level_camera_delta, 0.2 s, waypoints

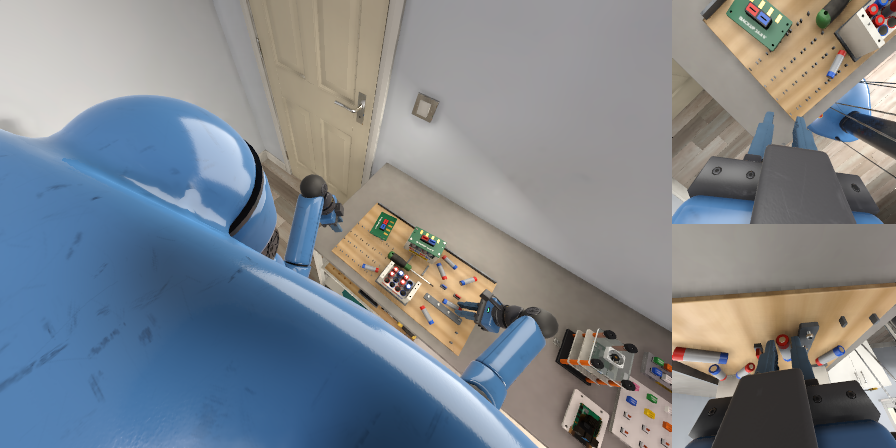R 444 841 116, -43 86 27, -54 -1 -84, 22. L 8 717 390, 32 95 -2, -6 0 -100, 30. Base. Camera 874, 0 88 48, 100 0 0

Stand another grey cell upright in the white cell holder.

R500506500500500499500 L500499501 B500500500
